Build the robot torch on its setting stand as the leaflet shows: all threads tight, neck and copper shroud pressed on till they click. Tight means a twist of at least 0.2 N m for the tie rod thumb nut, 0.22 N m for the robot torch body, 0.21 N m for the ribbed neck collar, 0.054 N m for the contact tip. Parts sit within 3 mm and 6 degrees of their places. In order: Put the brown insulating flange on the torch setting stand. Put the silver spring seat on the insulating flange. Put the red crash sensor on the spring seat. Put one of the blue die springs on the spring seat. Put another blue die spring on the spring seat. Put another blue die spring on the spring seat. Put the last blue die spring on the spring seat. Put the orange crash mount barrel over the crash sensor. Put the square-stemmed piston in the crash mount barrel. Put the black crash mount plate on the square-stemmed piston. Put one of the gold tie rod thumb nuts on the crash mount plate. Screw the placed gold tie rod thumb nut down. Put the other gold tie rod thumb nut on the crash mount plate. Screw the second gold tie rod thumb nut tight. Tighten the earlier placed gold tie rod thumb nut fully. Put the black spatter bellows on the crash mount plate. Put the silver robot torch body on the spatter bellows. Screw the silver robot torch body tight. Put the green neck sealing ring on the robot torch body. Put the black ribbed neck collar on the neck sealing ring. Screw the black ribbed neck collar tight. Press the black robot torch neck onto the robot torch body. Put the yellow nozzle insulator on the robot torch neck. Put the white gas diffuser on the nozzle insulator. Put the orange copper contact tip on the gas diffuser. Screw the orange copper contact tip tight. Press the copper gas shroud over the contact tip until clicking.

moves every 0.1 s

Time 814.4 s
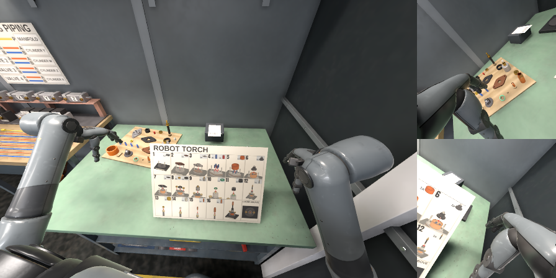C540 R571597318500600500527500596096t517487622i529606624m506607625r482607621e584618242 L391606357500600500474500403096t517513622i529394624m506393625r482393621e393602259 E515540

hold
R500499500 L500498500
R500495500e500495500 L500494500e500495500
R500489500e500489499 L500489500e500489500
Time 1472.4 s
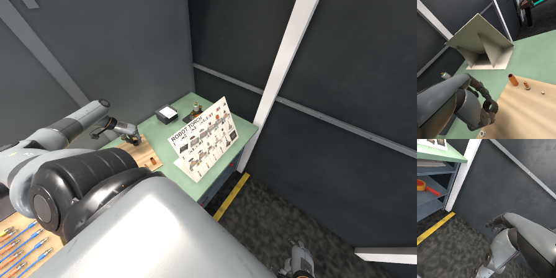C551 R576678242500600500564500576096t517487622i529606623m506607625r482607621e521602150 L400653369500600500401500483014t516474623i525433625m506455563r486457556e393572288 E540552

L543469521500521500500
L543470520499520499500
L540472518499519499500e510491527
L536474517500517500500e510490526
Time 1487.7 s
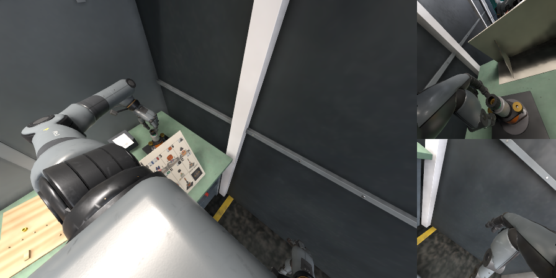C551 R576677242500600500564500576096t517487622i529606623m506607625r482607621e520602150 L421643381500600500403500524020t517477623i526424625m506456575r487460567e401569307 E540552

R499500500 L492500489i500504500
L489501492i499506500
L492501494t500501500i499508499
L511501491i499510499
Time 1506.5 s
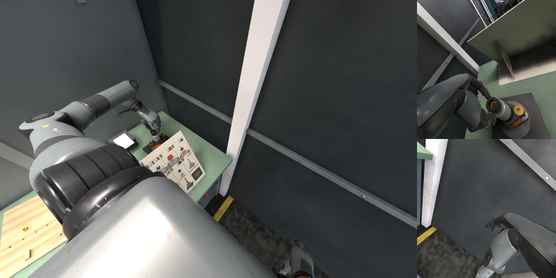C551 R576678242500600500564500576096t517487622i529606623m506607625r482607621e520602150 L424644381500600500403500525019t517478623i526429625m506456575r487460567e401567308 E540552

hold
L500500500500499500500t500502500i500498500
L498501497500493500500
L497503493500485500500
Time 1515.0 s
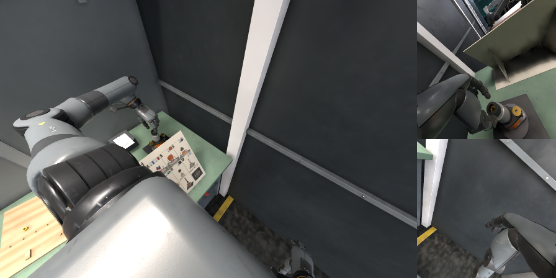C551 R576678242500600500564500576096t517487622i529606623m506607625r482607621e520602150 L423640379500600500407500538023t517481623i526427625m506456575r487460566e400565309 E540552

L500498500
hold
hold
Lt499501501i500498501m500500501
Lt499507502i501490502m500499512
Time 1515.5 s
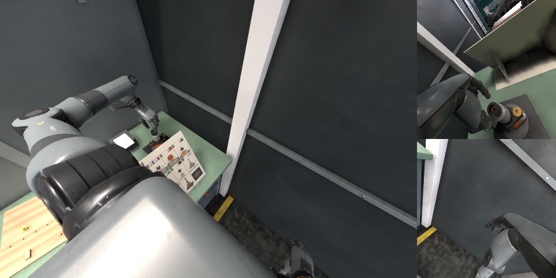C551 R576678242500600500564500576096t517487622i529606623m506607625r482607621e520602150 L423639379500600500407500538025t517482624i526425625m506456576r487460566e400565308 E540552

Lt499518501i502482501m500485534
Lt500526499i503474499m500463545
Lt501524497i502477497m500443534
Lm500459515
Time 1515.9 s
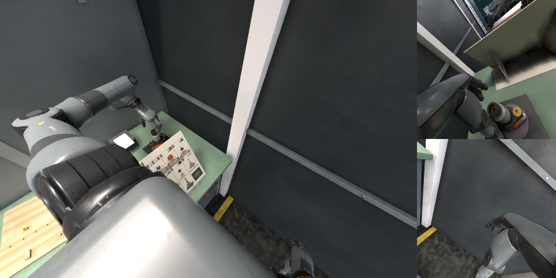C551 R576678242500600500564500576096t517487622i529606623m506607625r482607621e520602150 L423639379500600500407500538090t517509623i529396624m506410625r487460566e400565308 E540552

Lm500474501
Lm500488499
Lm500493499
L493496501500494500500t500495501i499505501m500508499
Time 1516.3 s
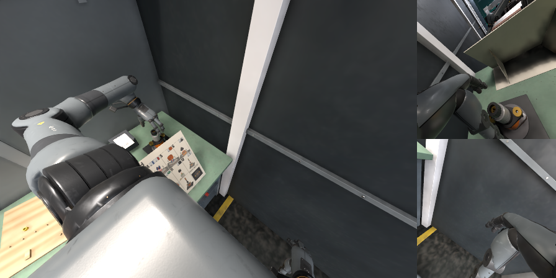C551 R576678242500600500564500576096t517487622i529606623m506607625r482607621e520602150 L423639379500600500407500537096t517513622i529394624m506394625r487460566e400565308 E540552

L481490503500484500500t500490502i499511501m500512500
L469489505500475500500t500489501i499511500m500512500e489488485
L460492506500468500500t500487500i499509499m500512500e489489484
L455495507500463500500t500489500i499509499m500512500
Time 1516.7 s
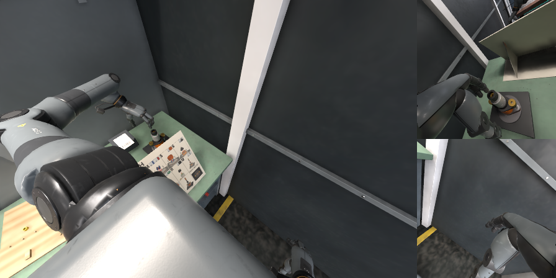C551 R576678242500600500564500577096t517487622i529606623m506607625r482607621e520602150 L409635381500600500400500496071t517497624i528409625m506411624r487460566e396561303 E540552

L454499508501462500500t499488500i499512500m500512500
L455503508501462501500t499486500i499513500m500512500
L455505508500463501500t500488500i499512500m500511500e493497486
L456508508500464500500t500490500i500505500m500505500e496497489
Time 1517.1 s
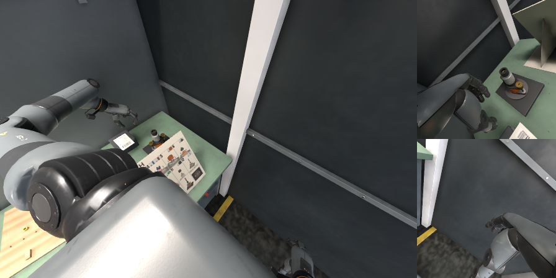C551 R576678242500600500564500576096t517487622i529606623m506607625r482607621e520602150 L389636385500600499418500442041t517483624i526424625m506426624r487460566e392560295 E540552

L459512508501466500500t500498500i500505500m500504500e497500492
L467516506501472501500t500498500
L478518504501482501500t500498500i500502500
L489515502500491501500t501487497i500506499m500507498r500500498
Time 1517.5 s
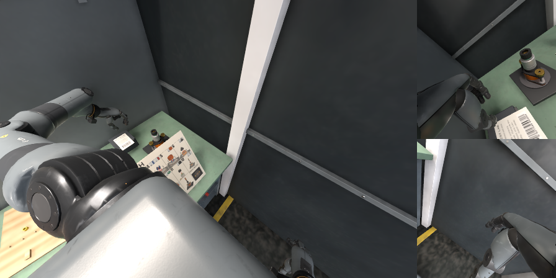C551 R576678242500600500564500576096t517487622i529606623m506607625r482607621e520602150 L376643387500600500444500417034t517479624i526428625m506428624r487460566e392561294 E540552

Lt500497500i500501500m500501500r500500501
L500502500500499500500t500502500i500499500m500498500r500500501
Lm500496501
hold
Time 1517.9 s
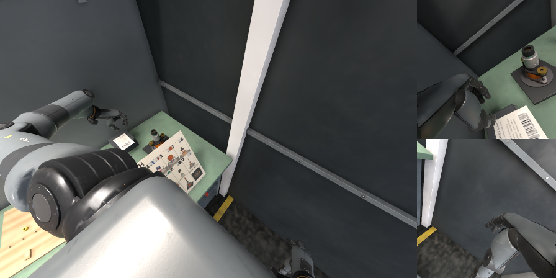C551 R576678242500600500564500576096t517487622i529606623m506607625r482607621e520602150 L376644387500600500446500416033t517478623i526428624m506428624r487460567e392562294 E540552

B498500500
B490500500
B480500500
B469500500
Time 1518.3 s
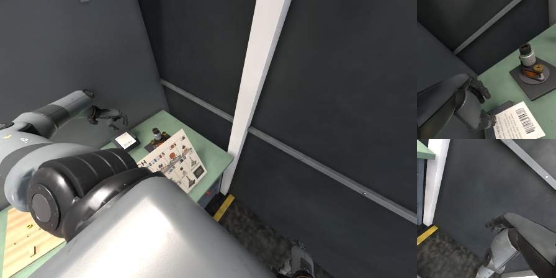C551 R576678242499600500564501576096t517487622i529606623m506607625r482607621e520602150 L375644387500600499445499416034t517478623i526428624m506428624r487460567e392562294 E540552

L498498496501500500500 B459500500
B451500499
B444500499
L499500500 B439500499
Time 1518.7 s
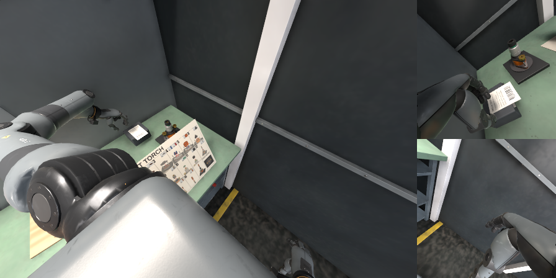C551 R576678242500600500564500577096t517487622i529606623m506607625r482607621e522602153 L376644387500600500445500416034t517478623i526428624m506428624r487460567e394562296 E540552

B436500499
B434500499
B434500499
B435500499
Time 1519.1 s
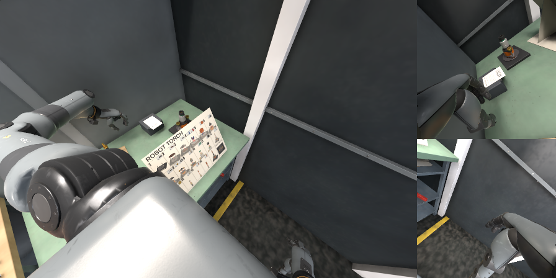C551 R576678242500600500564500576096t517487622i529606623m506607625r482607621e523602153 L376644387500600500445500416034t517478623i526428624m506428624r487460567e395562297 E540552

B439500499
B445500499
B451500499
B460500499
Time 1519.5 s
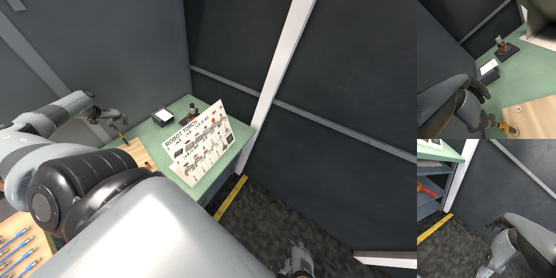C551 R577678242500600500564500576096t517487622i529606623m506607625r482607621e522602153 L376644388500600500445500416034t517478623i526428624m506428624r487460567e394562296 E540552

B469500499
B479500500
B490500500
hold
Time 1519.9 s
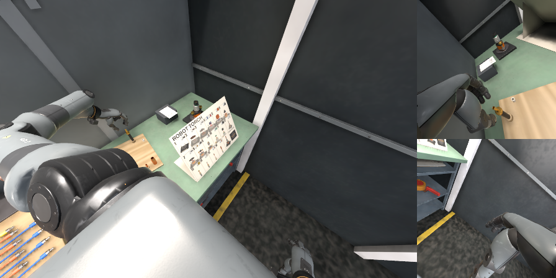C551 R577678243500600500564500576096t517487622i529606623m506607625r482607621e521602151 L376644388500600500445501416034t517478623i526428624m506428624r487460567e393562295 E540552

hold
L500496500 B500500500
L497493497500499500500
L496498496
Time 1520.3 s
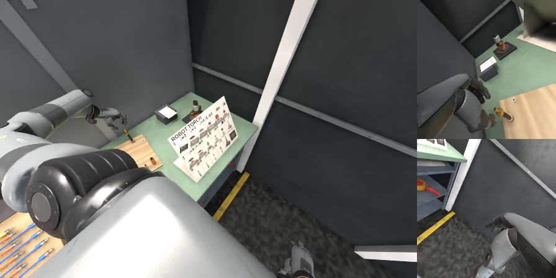C551 R576678242500600500564500576096t517487622i529606623m506607625r482607621e520602150 L375642387500600500446500416034t517478623i526428624m506428624r487460567e392561293 E540552

L498505498500499500500
L500506501
hold
hold
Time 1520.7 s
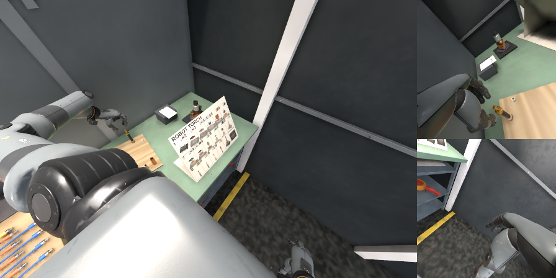C551 R576678242500600500564500576096t517487622i529606623m506607625r482607621e520602150 L375644387500600500447500415034t517478623i526428624m506428624r487460567e392562293 E540552

hold
hold
L500500499
L500502500
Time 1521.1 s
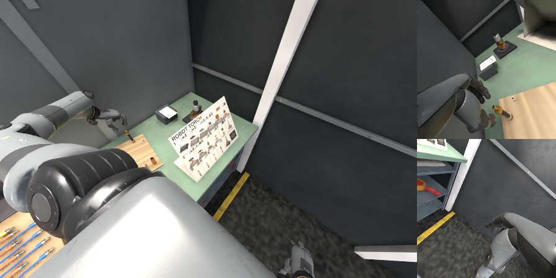C551 R576678242500600500564500576096t517487622i529606623m506607625r482607621e520602150 L375644387500600500447500415034t517478623i526428624m506428624r487460567e392562293 E540552

L501512502
L502522503
L502526503
L502525502
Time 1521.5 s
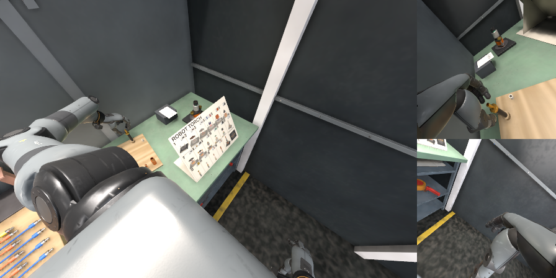C551 R576678242500600500564500576096t517487622i529606623m506607625r482607621e520602150 L375654388500600500447500415034t517478623i526428624m506428624r487460567e395568296 E540552

L502522502
L502519502
L501517500
L500515499
